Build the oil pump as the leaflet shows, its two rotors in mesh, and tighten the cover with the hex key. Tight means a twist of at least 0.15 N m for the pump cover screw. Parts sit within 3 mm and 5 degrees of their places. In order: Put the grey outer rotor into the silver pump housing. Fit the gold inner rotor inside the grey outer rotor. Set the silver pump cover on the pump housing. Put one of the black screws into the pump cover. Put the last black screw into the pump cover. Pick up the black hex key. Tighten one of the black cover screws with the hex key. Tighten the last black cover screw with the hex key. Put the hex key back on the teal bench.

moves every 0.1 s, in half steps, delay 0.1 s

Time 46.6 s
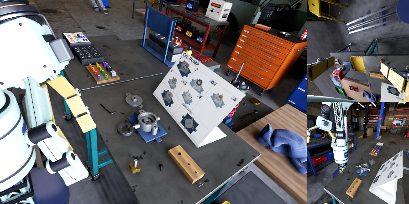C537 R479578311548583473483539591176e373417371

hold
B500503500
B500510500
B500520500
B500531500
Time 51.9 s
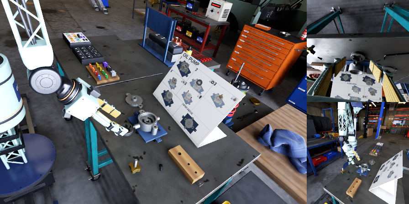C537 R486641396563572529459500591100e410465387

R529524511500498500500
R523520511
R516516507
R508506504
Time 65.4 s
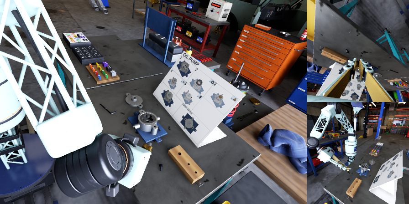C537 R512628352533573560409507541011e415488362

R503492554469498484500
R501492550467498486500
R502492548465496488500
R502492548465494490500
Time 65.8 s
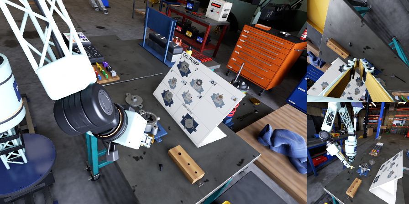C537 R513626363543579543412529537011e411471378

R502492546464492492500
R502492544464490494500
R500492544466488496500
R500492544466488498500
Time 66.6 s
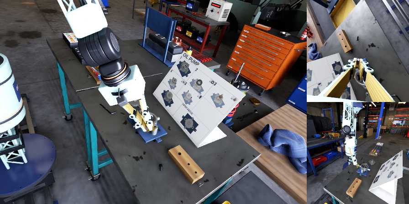C537 R513623381548588505412548503011e408454408

R502494542466486502500
R500496540466486502500
R502496538466486504500
R500496540466486504500
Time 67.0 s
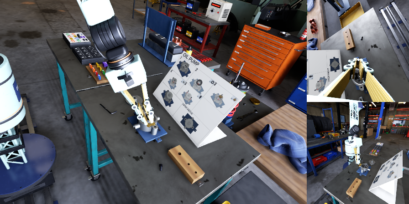C537 R514622390547587487412545482011e409451422

R500494540466488506500
R500498538466488508500
R498498538466486510500
R504494538466486508500
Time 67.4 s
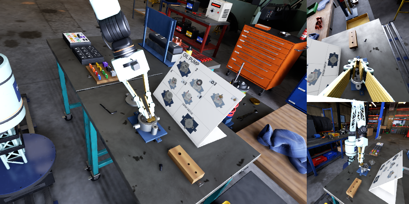C537 R514621398546584470413534463011e412451435

R502494538466488510500
R504494538466488510500
R504496538466488510500
R502496536468490510500
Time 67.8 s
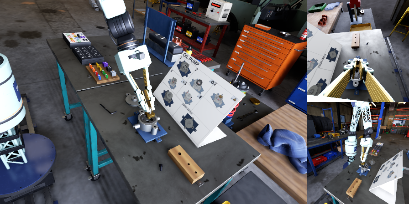C537 R514620406543578455416517448011e416454447

R502500532472492509500
R503506526476494509500
R503516516486496505500
R500522506
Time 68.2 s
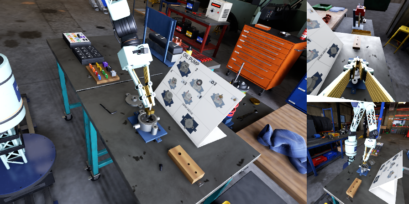C537 R515621412541571443418500442011e422459457

R498514500
hold
hold
hold
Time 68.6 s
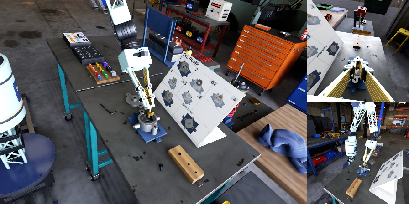C537 R515623412541571443419500442011e423460457

R502508500
R500516498
R500522498
R500522500
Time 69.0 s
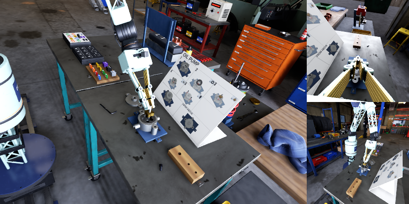C537 R515626412541571443419500442011e425462457

R500524502
R500524500
R500524500
R500522500
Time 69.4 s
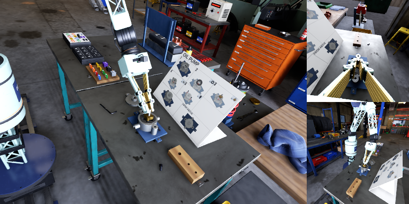C537 R515631412541571443419500442011e428465457

R500522500
R500518500
R500510500
hold
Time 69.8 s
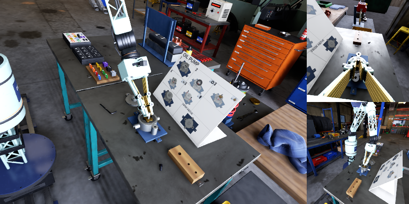C537 R515635412541571442419500442011e431468457

hold
R500502500500500502521
hold
hold
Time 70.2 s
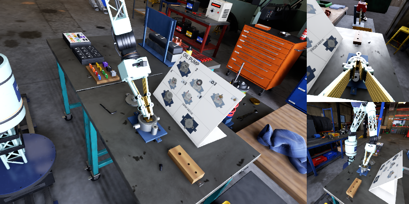C537 R515635412541571442419500442011e431468457

hold
hold
hold
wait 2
R496490506
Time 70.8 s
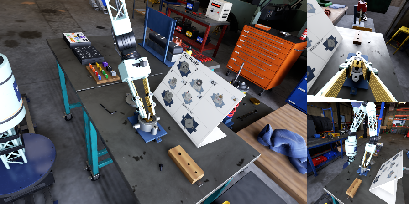C537 R515635412541571443419500442032e431468457

R491480514
R479470529500496500500
R472472543498492500508
R463488564496484502500
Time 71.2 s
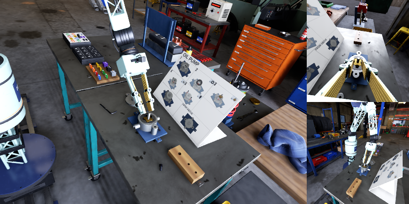C537 R511630417543571443421500439032e426463460

R456508580496474502515
R452520589496468502500
R451520593498468502513
R451522593502468502500
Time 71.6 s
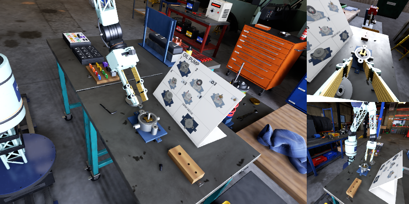C537 R502632435553569451435497424054e422461470

R451524591504468504506
R454520584506472504500
R462520576506476504500
R471514554506482504500
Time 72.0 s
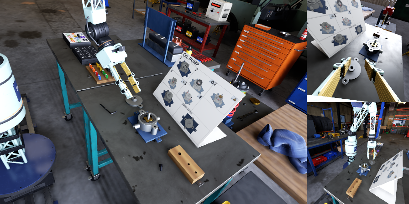C537 R492636453561571464451498413060e420460478

R482510533506486504500
R493504514
R496502504504498502503
hold
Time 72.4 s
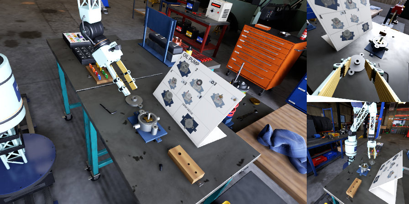C537 R489638458562572470456500410060e419460479

hold
hold
hold
hold
R506506498
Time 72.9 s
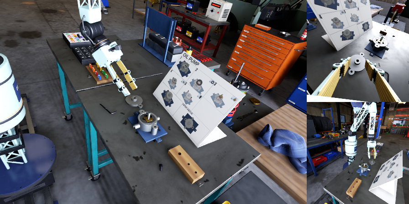C537 R489638458562572470457500410063e419460478

R512512493
R520522491
R523526489
R524526491
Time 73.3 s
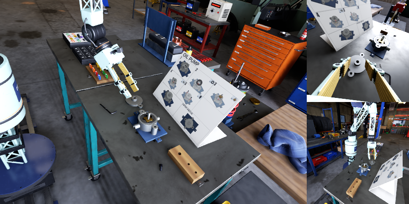C537 R493642456562573470456500410063e423463477

R518520491
R512512493
R508510496
hold
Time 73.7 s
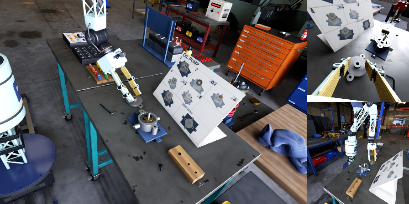C537 R496645455562573470456500410063e427467476

R502502500
R500500500
hold
R500500500500500500460
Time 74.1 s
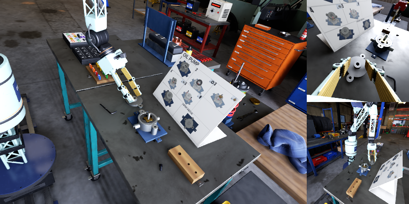C537 R496645454562573470457500410063e427467476

R500500500500500500460
R500500500500500500460
R500500500500500500460
R500500500500500500466
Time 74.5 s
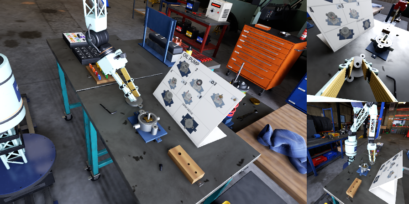C537 R496645454562573470457500410029e427467476

hold
R500498500
R500488500
R500474500
R498454500
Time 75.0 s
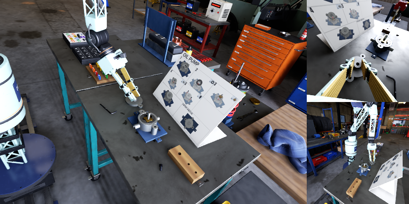C537 R496644454562573470457500410029e426465476

R502438496
R512434469500504500500
R527440441498506500500
R538450418500508500500
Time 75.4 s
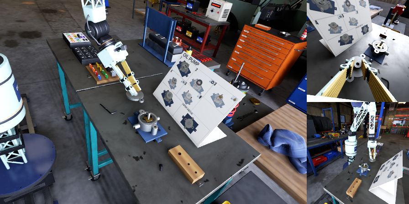C537 R498632451561573469455500411029e416455469

R538454412500508500500
R539454410498508498500
R538458412498508498500
R538456412498506496500
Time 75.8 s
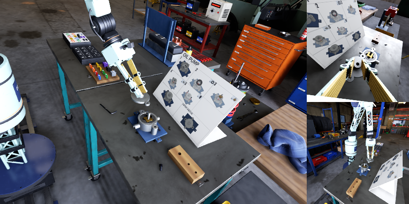C537 R506623432559574466451499413029e412450456

R538458412498506496500
R536466414
R534480424500504498500
R522508453500504496500
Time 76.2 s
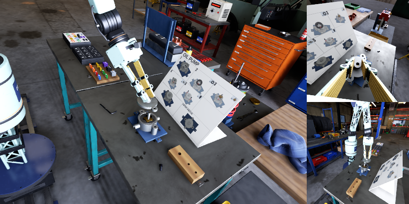C537 R514615413558573464448500415029e410449445

R507534484
R500540502
R498530504
R498516502
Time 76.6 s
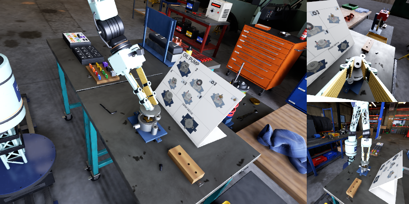C537 R516621409559572463446500416029e416454444

hold
hold
R498498502
hold
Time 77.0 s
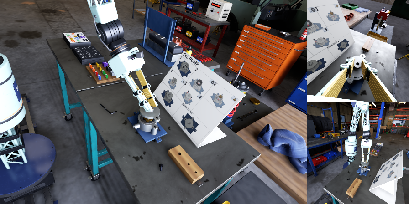C537 R516622409558572463446500416029e416454443

R500506500
R500514500
R500520500
R498520500
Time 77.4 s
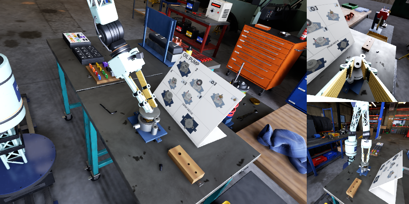C537 R516624410558572463446500416029e418456443

R498522500
R500524500
R500522500
R500520500
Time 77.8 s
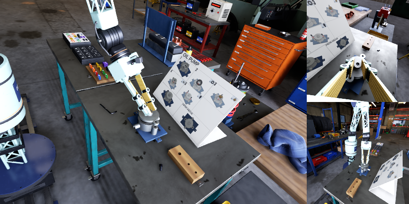C537 R516629409558572463446500416029e422459443

R500518500
R500516500
R498510500
hold
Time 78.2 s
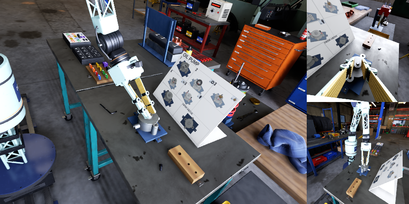C537 R516633409559572463446500416029e425461443

hold
hold
R500502500500500502521
hold
hold
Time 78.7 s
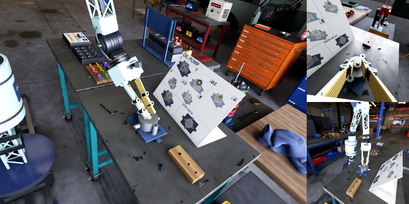C537 R515633409558572463446500416032e425461443

hold
hold
hold
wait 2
R494490504
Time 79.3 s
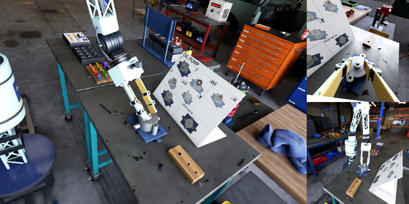C537 R516633409558573463446500416050e425461443

R486476509
R479456513
R481446513502500500497
R498454506510496505500
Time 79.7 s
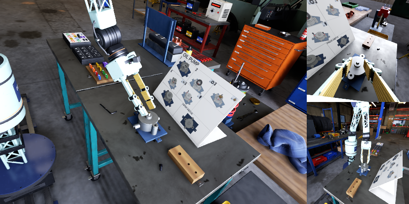C537 R512625412559572464447501415050e417455445

R522474495521490511496
R537496486527486517500
R539508484529484519500
R533512486523484517500
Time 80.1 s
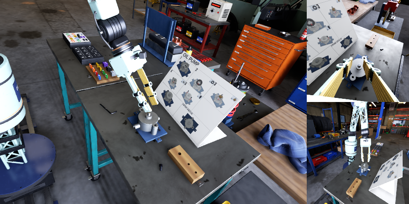C537 R518623411553583480453509412046e413452435

R530510490519484515500
R530504496515484513496
R536504492513484517500
R542506490511482523500
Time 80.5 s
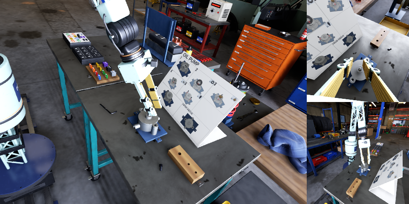C537 R523625408544590495462514409042e416456427

R541512488509478528500
R541516488507476528496
R539516486503476528500
R537516486497478528500
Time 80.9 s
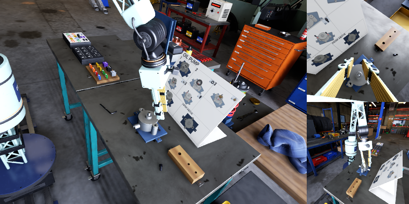C537 R532628405523597506474512404038e427467422

R535518488493482528500
R534520490489484529500
R524532491489488523500
R510552495493492512497
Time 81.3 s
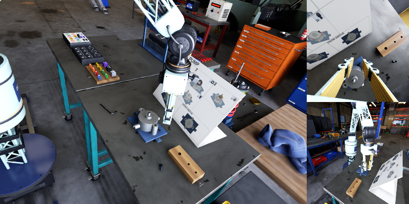C537 R539632403502600502485502401038e440482422

R500556500496496504500
R496546500
R496526502498500498500
hold
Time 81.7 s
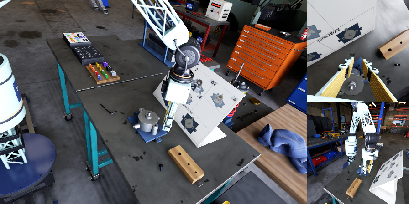C537 R538642403499600500487500401035e445488422

hold
hold
hold
hold
R498502500
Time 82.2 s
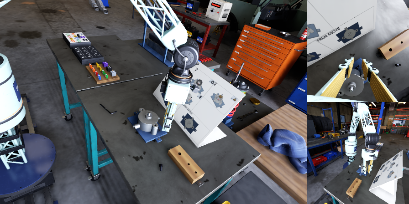C537 R538642403500600500486500401035e444488422

R494508500
R488514501
R486520501
R488522501
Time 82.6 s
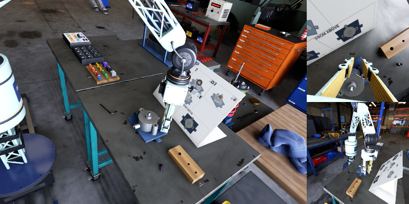C537 R536644403500600500486500401036e444488422

R492520500
R494514500
R498506500
hold
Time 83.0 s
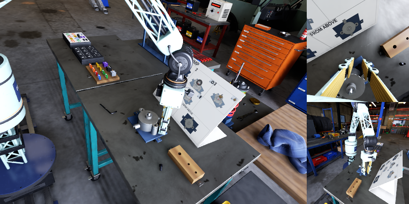C537 R535647403500600500486500401035e445489422

R500500500
hold
R500500500500500500465
hold
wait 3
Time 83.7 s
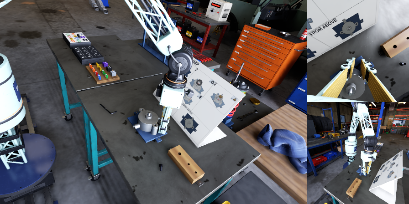C537 R535647403500600500486500401011e445489422

hold
hold
hold
R508494498
R518486493500502500500
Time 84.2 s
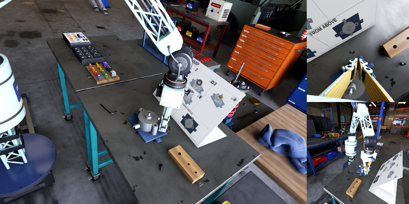C537 R535647403500600500486500401005e445489422

R527480473500510500500
R525480449500518500500
R514480425500528500500
R495484412500534498500
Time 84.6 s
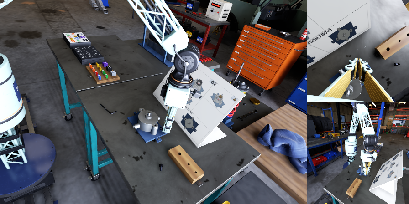C537 R540643396499600500477500403005e446492417

R463494412500534498500
R436502417500532498500
R422508424498532500500
R422508428498530502500
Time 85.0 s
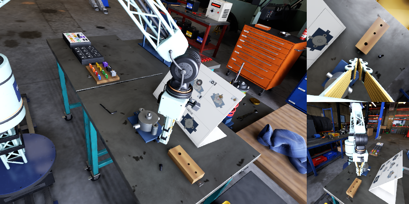C537 R531642377501600501454501411005e439487406

R433512437498524504500
R443514449498518502500
R462516468498512502500
R477518481
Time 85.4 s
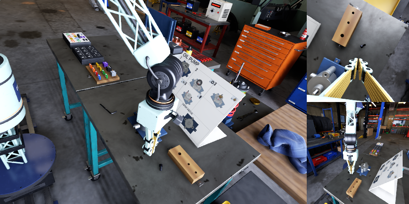C537 R517645365501600501440501420005e434483399

R490514495
R498506500
hold
hold
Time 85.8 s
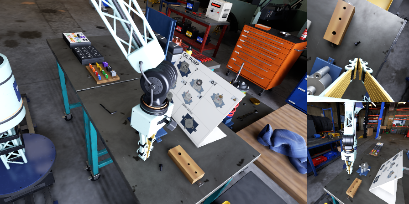C537 R515647364500600500439500421005e434484398

R500504500
R500508500
R500510500
R500510500
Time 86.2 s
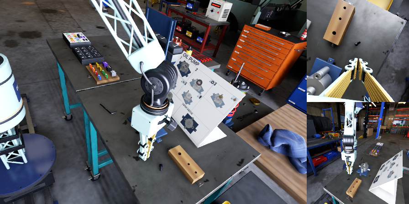C537 R515648364500600500439500421005e435485398

hold
hold
hold
R500500500500500500524
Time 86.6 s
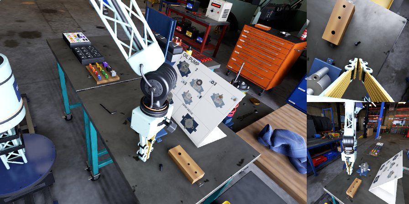C537 R515649364500600500439500421005e435485398

hold
hold
hold
hold
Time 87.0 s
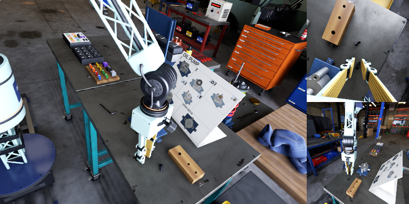C537 R515649364500600500439500421030e435485398

hold
hold
hold
hold
